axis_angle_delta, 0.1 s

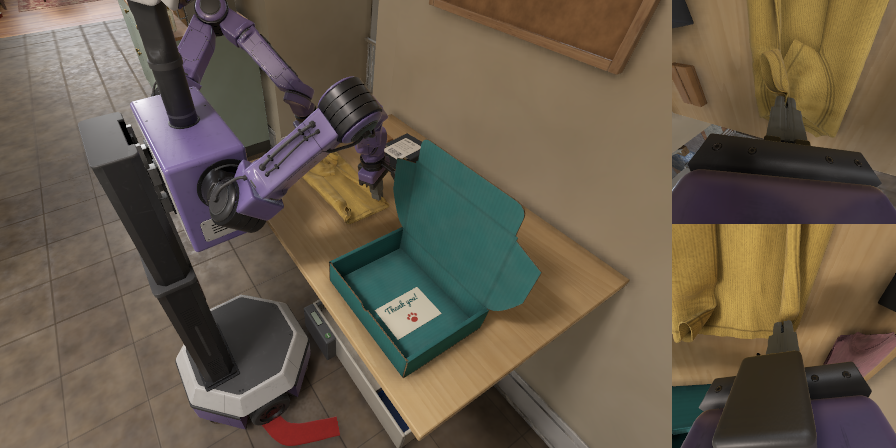R 503 -155 40, 19 -1 -98, 91 38 17, 2. L 456 105 79, 31 0 -95, -94 15 -30, 3. Base. Camera -69 -839 795, 37 60 -71, 85 -53 0

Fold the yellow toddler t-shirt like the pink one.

right position: -0.7 0.0 -0.3; rotation: -0.19 -0.63 0.75 8.6; gripper: 0.0
left position: -2.1 0.0 -1.5; rotation: 0.25 -0.66 -0.71 3.5; gripper: 0.0
base: 0.0 0.0 0.0
